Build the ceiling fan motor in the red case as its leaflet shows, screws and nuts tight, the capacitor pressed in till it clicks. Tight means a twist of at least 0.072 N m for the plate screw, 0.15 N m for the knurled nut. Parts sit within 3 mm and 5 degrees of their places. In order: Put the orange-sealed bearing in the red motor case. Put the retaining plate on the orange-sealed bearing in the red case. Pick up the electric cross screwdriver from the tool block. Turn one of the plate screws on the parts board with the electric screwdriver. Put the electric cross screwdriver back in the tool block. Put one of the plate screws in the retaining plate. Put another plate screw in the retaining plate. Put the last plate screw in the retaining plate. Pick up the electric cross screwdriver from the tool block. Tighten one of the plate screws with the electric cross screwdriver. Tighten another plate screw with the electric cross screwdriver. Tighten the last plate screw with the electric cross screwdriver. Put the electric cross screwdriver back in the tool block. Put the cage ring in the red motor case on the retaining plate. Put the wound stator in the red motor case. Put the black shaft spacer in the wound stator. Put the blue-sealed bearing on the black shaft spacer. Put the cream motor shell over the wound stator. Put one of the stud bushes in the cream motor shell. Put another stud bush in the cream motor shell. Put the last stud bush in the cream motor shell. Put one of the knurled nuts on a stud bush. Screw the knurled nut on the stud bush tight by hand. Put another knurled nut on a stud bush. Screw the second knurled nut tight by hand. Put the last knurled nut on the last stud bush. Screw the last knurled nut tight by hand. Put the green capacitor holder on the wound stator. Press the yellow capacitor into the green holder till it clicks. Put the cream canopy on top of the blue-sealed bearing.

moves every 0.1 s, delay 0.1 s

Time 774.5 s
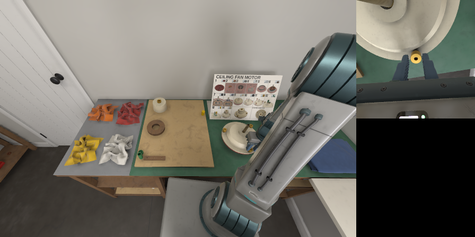C550 R592658331501600502600499495025e559526295

R500500500500453500500
R500500500500460500500
R500500500500477500500
hold
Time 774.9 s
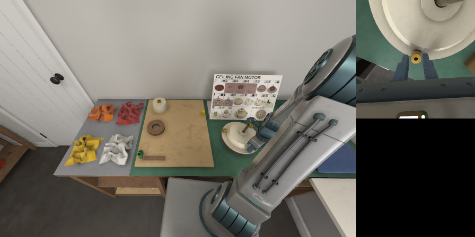C550 R592658331499600502582499557025e562526293

hold
R500500500500501500474
hold
hold
